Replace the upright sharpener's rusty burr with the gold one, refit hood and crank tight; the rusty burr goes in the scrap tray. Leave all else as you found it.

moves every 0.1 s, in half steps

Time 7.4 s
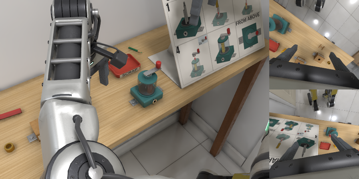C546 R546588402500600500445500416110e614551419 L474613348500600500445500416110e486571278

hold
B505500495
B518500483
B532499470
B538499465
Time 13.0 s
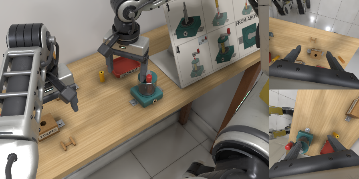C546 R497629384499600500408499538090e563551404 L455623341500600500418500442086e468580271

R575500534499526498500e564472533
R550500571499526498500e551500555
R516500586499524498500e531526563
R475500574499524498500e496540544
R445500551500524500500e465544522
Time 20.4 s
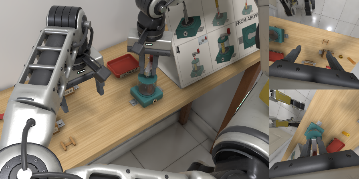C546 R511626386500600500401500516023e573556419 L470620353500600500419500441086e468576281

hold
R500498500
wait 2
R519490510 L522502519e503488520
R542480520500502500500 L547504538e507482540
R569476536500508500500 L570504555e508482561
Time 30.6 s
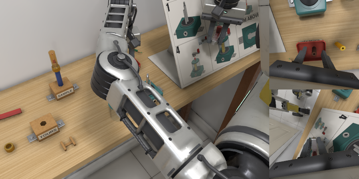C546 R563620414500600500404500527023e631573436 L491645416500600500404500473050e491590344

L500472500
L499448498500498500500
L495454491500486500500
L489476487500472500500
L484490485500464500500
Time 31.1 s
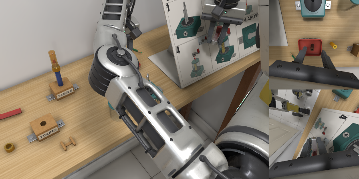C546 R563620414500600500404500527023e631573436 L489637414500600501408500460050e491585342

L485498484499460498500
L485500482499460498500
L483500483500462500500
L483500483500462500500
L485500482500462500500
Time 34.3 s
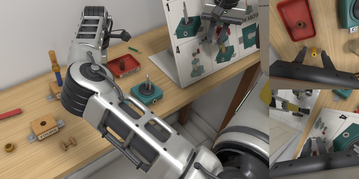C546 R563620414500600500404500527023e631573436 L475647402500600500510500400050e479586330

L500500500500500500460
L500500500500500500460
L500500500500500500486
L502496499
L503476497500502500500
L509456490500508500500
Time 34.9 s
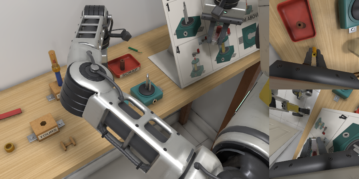C546 R563620414500600500404500527023e631573436 L475646402500600500509500400014e479585330

L520456480500520500500e496466478
L532466471500532500500
L538474464500538500500
L541476461499538498500
L541478461499538498500
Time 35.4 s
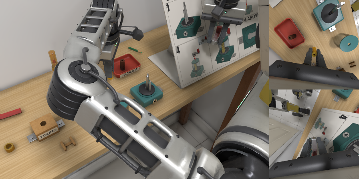C546 R563620414500600499404500527023e631573436 L483637394500600500481500402014e477578322

L539478462500538500500
L541478461500538500500
L541476463500538500500
L541476463497540499500
L544476464497540499500e499484481
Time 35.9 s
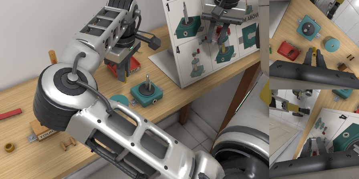C546 R563620414500600499404500527023e631573436 L494630384500600500447500415014e474574314

L544476470500538500500e502482484
L546478476500538500500e503486492
L547480482500538500500e504490500
L548484490499536498500e508492510
L547498512499522498500
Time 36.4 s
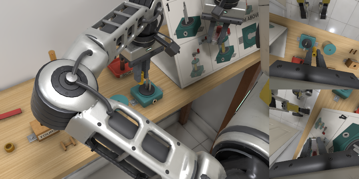C546 R563620414500600500404500527023e631573436 L507625378500600500421500439014e475570313

L546512530
L529512525
hold
hold
hold
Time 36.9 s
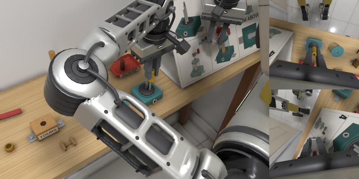C546 R563620414500600500404500527023e631573436 L513626382501600500419501442014e478570319

hold
L498502501
L497506503
L499510503
L500510500
L499510498
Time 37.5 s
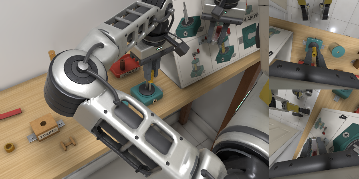C546 R563620414500600500404500527023e631573436 L513628383500600500419501442014e478571319

L500512500
L500512500
L500510500
L500510500
L500512500
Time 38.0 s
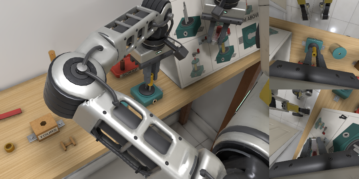C546 R563620414500600500404500527023e631573436 L513631382500600500419501442014e477573319

L500512500
L500510500
L500510500
L500510500
L500512500
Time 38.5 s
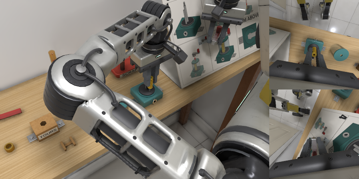C546 R563620414500600500404500527023e631573436 L513634383501600500419501442014e477574320

L500512500
L500512500
L500510500
L500510500
L500510500
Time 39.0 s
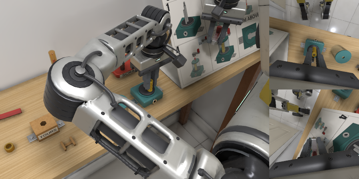C546 R563620414500600500404500527023e631573436 L513637383501600500419501442014e476576320

L500510500
L500510500
hold
hold
L500504500500500500540
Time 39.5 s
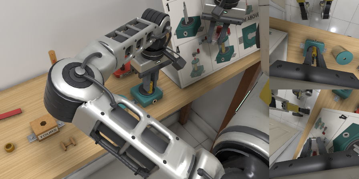C546 R563620414500600500404500527023e631573436 L513639383500600500419501442014e476576321

L500504500500500500540
L500504500500500500540
L500500500500500500539
hold
hold
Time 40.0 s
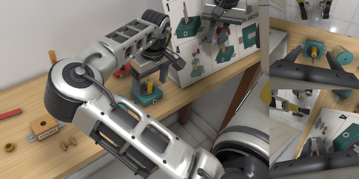C546 R563620414500600500404500527023e631573436 L513640383500600500419500442086e476577321

L500496500
L500478500
L499458496e507474491
L489442487
L476442477
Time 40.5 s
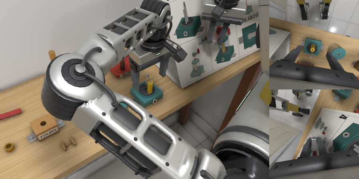C546 R563620414500600499404500527023e631573436 L511630381500600501419500442086e477572318

L457472461
L440510450
L428532452498500501500
L427536461
L439532470e481520456
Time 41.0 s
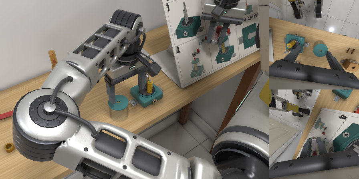C546 R563620414500600499404500527023e631573436 L495634369500600500419500442086e469576303

L454524479e488512468
L475514490
hold
hold
hold
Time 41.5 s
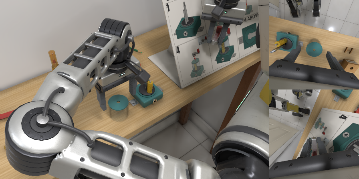C546 R563620414500600500404500527023e631573436 L490636367500600500419500442086e468578299

L500514500
L498528501
L500536500
L502532499
L500520500
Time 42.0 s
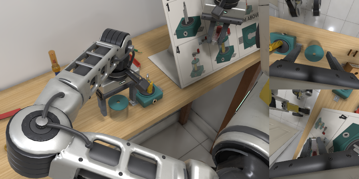C546 R563620414500600500404500527023e631573436 L490643367500600500419500442086e467581299

hold
hold
hold
L500500500500500500460
L500500500500500500460
L500500500500500500460
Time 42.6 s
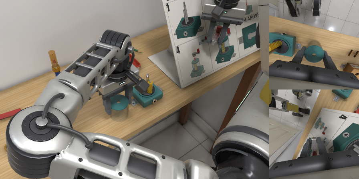C546 R563620414500600500404500527023e631573436 L490644367500600500419500442057e467582300

L500500500500500500460
L500500500500500500490
L500500500500500500490
L500484500500500500490
L500458500
L512434508
L529420525e522456524
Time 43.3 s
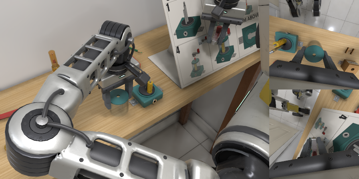C546 R563620414500600500404500527023e631573436 L491636368500600500419500442057e468578300

L545416539
L554418546
L563434553
L570460561
L560498552
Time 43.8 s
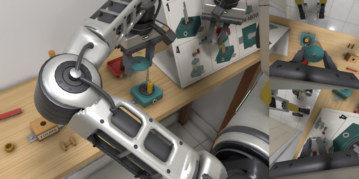C546 R563620414500600500404500527023e631573436 L506617381500600499419500442057e478568315

L536538531e515506535
L513560512
L503564503
L500558500
L498546501
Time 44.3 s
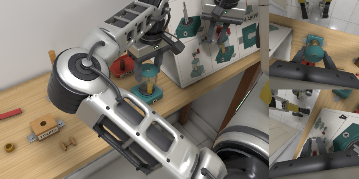C546 R563620414500600500404500527023e631573436 L511631386500600500419500442057e478573321

L497530499
hold
L500502500
hold
hold
L502504499
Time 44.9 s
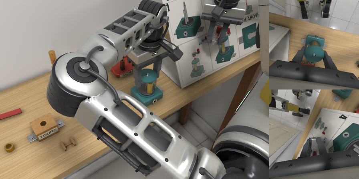C546 R563620414500600500404500527023e631573436 L511635386500600500419500442057e478575322

L502506499
L498506501
hold
hold
L500500496
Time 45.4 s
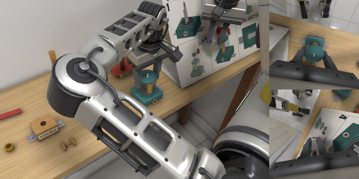C546 R563620414500600500404500527023e631573436 L511636386500600500419500442057e478575322

L503500497
L504500499
L503500503
L501502504
L501504502
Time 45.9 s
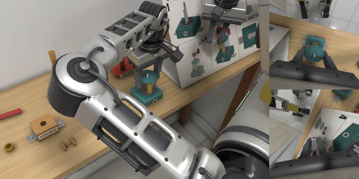C546 R563620414500600500404500527023e631573436 L511636386500600500419500442057e478575322

L500506500
L499504498
hold
hold
L500500500
hold
hold
hold
L500500500500500500529
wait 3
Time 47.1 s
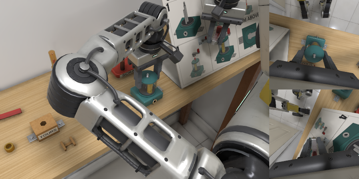C546 R563620414500600500404500527023e631573436 L511636386500600500419500442069e478575322

hold
hold
L500498500
L500482500
R497500499 L497460499
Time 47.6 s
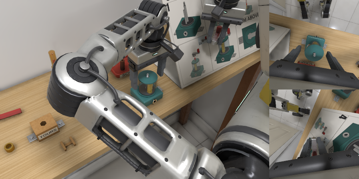C546 R563620414500600500404500527023e631573436 L511634386500600500419500442086e478575322

R481500490 L485444484
R457498476 L470440466
R432498462 L452452448
R416500453e404440485 L440472433500500500500
R407500448e395442476 L435484424
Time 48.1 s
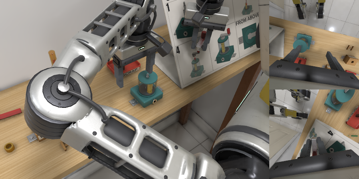C546 R547620405501600500404501527023e616562435 L500622373500600500419500442086e473571309

R405500446 L435486424
R405506448 L433486425e481506411
R404512451 L434486427
R403516453 L435486424
R404518455501500502500e401496459 L433486425
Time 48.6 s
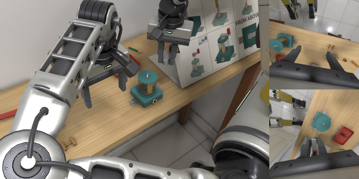C546 R521622391501600500404501527023e586555426 L482618352500600501419500442086e468574284

R420520464 L434484427
R440522472 L435484426
R466518485 L444488438
R487508494 L455490451e508508454
R498500501 L474494471
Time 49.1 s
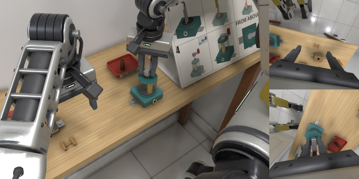C546 R510627385500600500404500527023e572557420 L467615336500600501419500442086e469579267

R501498502
hold
hold
hold
R501502502
R503508501
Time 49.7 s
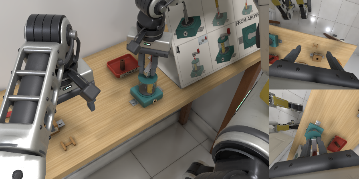C546 R510627386500600500404500527023e572557420 L467615335500600500419500442086e469579266

R502510499
R498504501
hold
R499500498
hold
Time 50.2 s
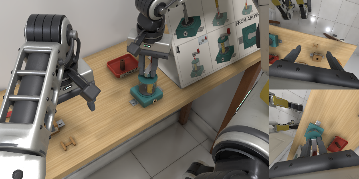C546 R511628386500600500404500527023e572557420 L467615335500600500419500442086e469579266

R503500497
R504500500
R503502503
R501502504
R498504501
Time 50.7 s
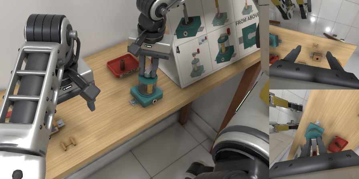C546 R511628386499600500404499527023e573557421 L467615335500600500419500442086e469579266

R498508501
R500508500
R500506500500520500500
R500504500500560500500e502482482
R500504500500592500500
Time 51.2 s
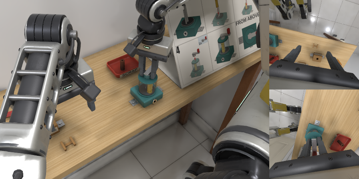C546 R511629386500600500411500546023e572556419 L467615335500600500419500442086e469579266

R500504500500604500500
R500504500500586500500e502474471
R500504500502546499500
hold
R500504500500502500500
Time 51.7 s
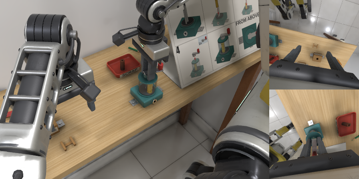C546 R511629386500600500451500587023e573551414 L467615335500600500419500442086e469579266

hold
R500500500
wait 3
R500500500500500500540
R500500500500500500540
R500500500500500500540
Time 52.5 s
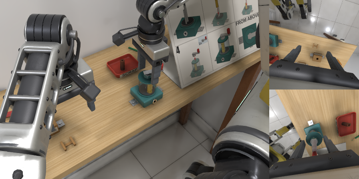C546 R511629386500600500451500587063e573551414 L467615335500600500419500442086e469579266

R500500500500500500528
hold
hold
R504500499
R516500496
R530498495
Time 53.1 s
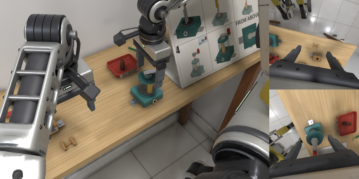C546 R512629385500600500451500587090e574550414 L467615335500600500419500442086e469579266

R534496493
R536496488
R540498481
R543500467
R532500443
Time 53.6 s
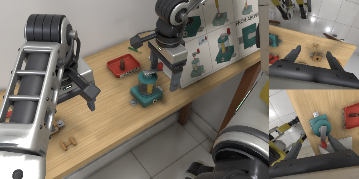C546 R523629381500600500451500587090e581547414 L467615335500600500419500442086e469579266

R512500429e480482458
R477500429e455490451
R446500448e441506458
R428500485e444520476
R429500521
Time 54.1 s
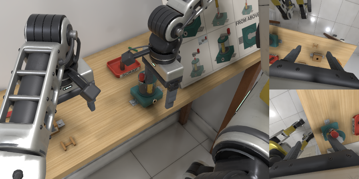C546 R515629367501600501452500588091e571546404 L467615335500600500419500442086e469579266

R451500551
R472500566
R519502572
R553500555
R573500517e560482522
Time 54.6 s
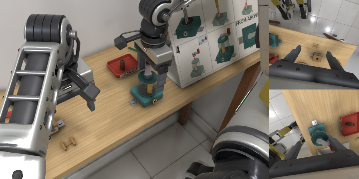C546 R514629382500600500451500587090e575549413 L467615335500600500419500442086e469579266

R571500479e547476499
R550500447e517476478
R519500431
R480500431
R446500448
